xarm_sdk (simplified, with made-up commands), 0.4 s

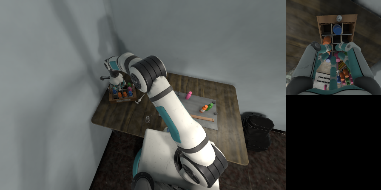R 496 500 161, 1 1 -100, 81 -58 0, 28, tips 0 -22 146, 21 -7 146, 13 18 147, -13 18 146, -21 -7 147. Base. Camera 9 204 923, 51 10 -86, 20 -98 0
arm.set_servo_cartesian([495.6, 500.4, 160.9, 179.9, -0.4, 54.6])
arm.set_gripper_position(149)
arm.move_thumb(0.0, -22.0, 146.2)
arm.move_index(21.3, -6.6, 146.2)
arm.move_middle(13.0, 17.6, 146.6)
arm.move_ring(-12.6, 17.6, 146.5)
arm.move_little(-21.2, -7.0, 146.6)
base.move(0.0, 0.0, 0.0)

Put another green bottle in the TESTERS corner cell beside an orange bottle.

arm.set_servo_cartesian([499.0, 397.8, 165.1, 180.0, 0.3, 55.0])
arm.set_gripper_position(151)
arm.move_thumb(0.0, -21.8, 146.3)
arm.move_index(20.6, -6.7, 146.1)
arm.move_middle(13.0, 18.6, 146.6)
arm.move_ring(-12.8, 17.7, 146.6)
arm.move_little(-20.6, -7.0, 146.6)
base.move(0.0, -0.1, 0.0)
